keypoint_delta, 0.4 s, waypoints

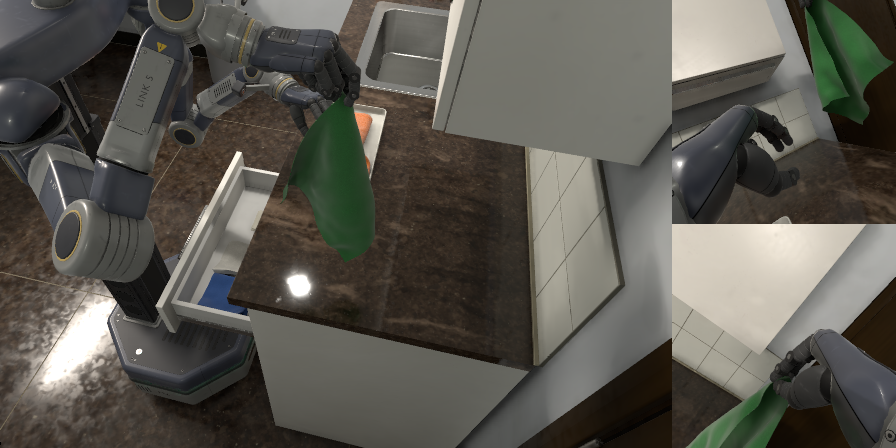R 25 409 554, 56 82 -9, 81 -57 -12, 0, tips 15 42 124, 24 49 125, 6 53 124, -10 43 56, -22 41 51. L -9 678 761, 40 63 -66, -60 73 33, 29, tips 15 -25 124, 24 -69 126, 6 -69 126, -10 -40 66, -21 -39 60. Base. Camera 1761, 3 79 62, 100 -3 0

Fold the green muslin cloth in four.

R500500500t502514494i497492496m499494498r500500500l501499501 L496514501506466466502469484t500499500i500500500m500500500l500500500 B500500500
